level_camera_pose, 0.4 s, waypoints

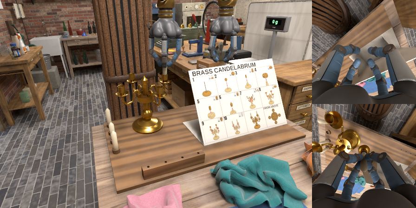R 30 224 860, -4 100 -2, 99 4 -10, 15, tips 0 -18 178, 17 0 179, 0 17 178, -17 0 179. L 298 230 939, 0 100 0, 89 0 46, 40, tips 0 30 179, 30 0 179, 0 -30 179, -30 0 179. Base. Camera 515, -2 44 90, 100 4 0
R507556465496600498599504490015t500500500i500500500m500500500r500500500 L574557485500600500589500546040t500500500i500500500m500500500r500500500 B500500500

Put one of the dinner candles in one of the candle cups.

R507557465496600498599504490000t500509495i485499492m501487493r514500492
